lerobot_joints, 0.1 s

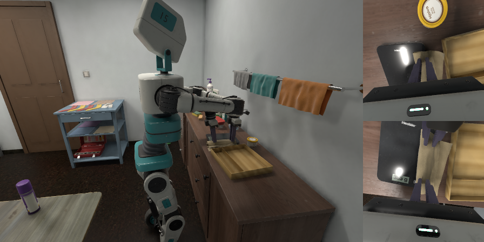R joints 81 3 -102 94 -110 81 -77, 405 50 47, 17 -2 -98, -14 -99 0, 14. L joints 75 8 -88 63 -103 84 48, 532 31 44, -1 0 -100, -13 -99 0, 14. Torso joints 395. Base. Camera -86 -929 588, 24 91 -35, 97 -26 -2
{"right_j1.pos": 80.6, "right_j2.pos": 2.8, "right_j3.pos": -101.9, "right_j4.pos": 93.9, "right_j5.pos": -110.4, "right_j6.pos": 80.6, "right_j7.pos": -77.3, "right_grip.pos": 11, "left_j1.pos": 75.0, "left_j2.pos": 8.0, "left_j3.pos": -87.7, "left_j4.pos": 63.1, "left_j5.pos": -103.2, "left_j6.pos": 83.9, "left_j7.pos": 48.1, "left_grip.pos": 11, "t1.pos": 395.5, "forward.pos": 0.0, "left.pos": 0.0, "turn_left.pos": 0.0}

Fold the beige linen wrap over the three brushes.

{"right_j1.pos": 80.6, "right_j2.pos": 2.8, "right_j3.pos": -102.0, "right_j4.pos": 93.8, "right_j5.pos": -110.5, "right_j6.pos": 80.5, "right_j7.pos": -77.3, "right_grip.pos": 11, "left_j1.pos": 75.0, "left_j2.pos": 8.0, "left_j3.pos": -87.7, "left_j4.pos": 63.0, "left_j5.pos": -103.2, "left_j6.pos": 83.8, "left_j7.pos": 48.0, "left_grip.pos": 11, "t1.pos": 395.4, "forward.pos": 0.0, "left.pos": 0.0, "turn_left.pos": 0.0}
